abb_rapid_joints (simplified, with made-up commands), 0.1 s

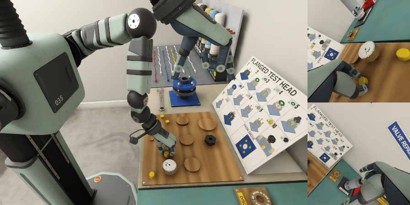R joints 150 21 64 95 71 -20 -18, 509 -106 427, -1 0 -100, 100 1 -1, 61, tips 13 -11 103, 13 89 104, 5 37 62, -9 34 56. L joints 111 -10 31 115 33 39 13, 428 29 13, 0 0 -100, -98 21 0, 7, tips 13 -25 104, 13 -52 105, 6 -37 57, -8 -34 51. Torso joints 738. Base. Camera 464 -390 573, -14 79 -59, 99 13 -6
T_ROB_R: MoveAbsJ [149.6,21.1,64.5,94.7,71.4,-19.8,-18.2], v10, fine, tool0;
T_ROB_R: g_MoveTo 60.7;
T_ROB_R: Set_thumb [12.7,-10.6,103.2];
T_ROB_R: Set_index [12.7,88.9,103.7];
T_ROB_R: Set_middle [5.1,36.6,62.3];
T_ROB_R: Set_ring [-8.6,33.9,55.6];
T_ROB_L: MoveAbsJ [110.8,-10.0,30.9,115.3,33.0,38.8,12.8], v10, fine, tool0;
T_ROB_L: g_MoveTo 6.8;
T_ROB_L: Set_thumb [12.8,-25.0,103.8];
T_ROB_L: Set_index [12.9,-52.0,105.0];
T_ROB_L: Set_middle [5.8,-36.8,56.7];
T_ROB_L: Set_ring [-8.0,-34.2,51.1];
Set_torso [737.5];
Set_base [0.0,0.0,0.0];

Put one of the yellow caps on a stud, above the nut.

T_ROB_R: g_MoveTo 60.6;
T_ROB_R: Set_thumb [12.7,-10.6,103.3];
T_ROB_R: Set_index [12.8,88.0,104.2];
T_ROB_R: Set_middle [5.0,36.7,62.3];
T_ROB_R: Set_ring [-8.3,33.6,55.9];
T_ROB_L: MoveAbsJ [111.3,-9.9,31.1,115.7,33.2,38.7,13.0], v20, fine, tool0;
T_ROB_L: g_MoveTo 0.0;
T_ROB_L: Set_thumb [13.7,-37.7,99.7];
T_ROB_L: Set_index [14.7,-39.1,100.6];
T_ROB_L: Set_middle [5.7,-36.7,54.9];
T_ROB_L: Set_ring [-8.0,-34.2,49.3];
